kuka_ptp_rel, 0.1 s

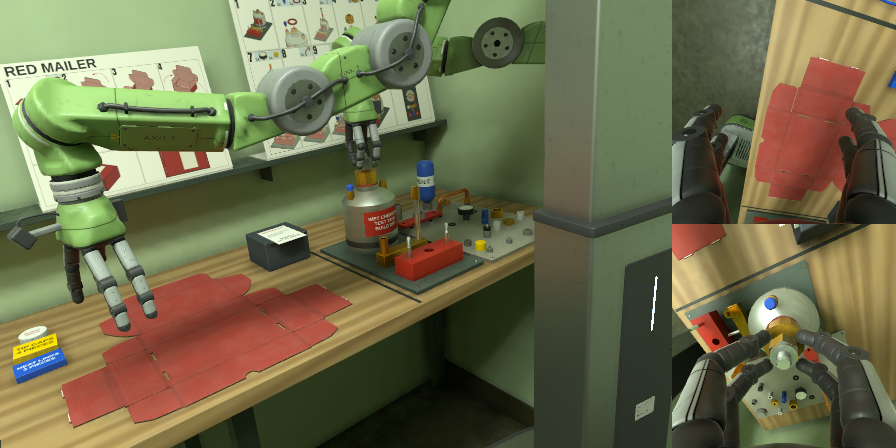R joints -48 12 73 17 135 126 -168, 423 186 222, 0 0 -100, 99 -16 0, 26, tips 18 -21 146, 18 21 147, -18 21 146, -18 -21 146. L joints 91 33 30 38 135 126 -112, 73 764 179, 0 0 -100, 92 40 0, 126, tips 18 74 147, 18 -74 147, -18 -74 147, -18 74 147. Torso joints 817. Base. Camera -633 701 458, 88 -35 -31, -41 -91 -12

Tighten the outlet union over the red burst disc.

R: PTP_REL {A1 -0.02, A2 0.12, A3 -0.10, A4 -0.05, A5 -0.03, A6 0.04, A7 0.16}
R: GRIP(20.1)
R: SET_thumb({thumb_x 0.0, thumb_y 2.0, thumb_z 0.0})
R: SET_index({index_x 0.0, index_y -2.5, index_z 0.0})
R: SET_middle({middle_x 0.0, middle_y -1.9, middle_z 0.0})
R: SET_ring({ring_x 0.0, ring_y 1.9, ring_z 0.0})
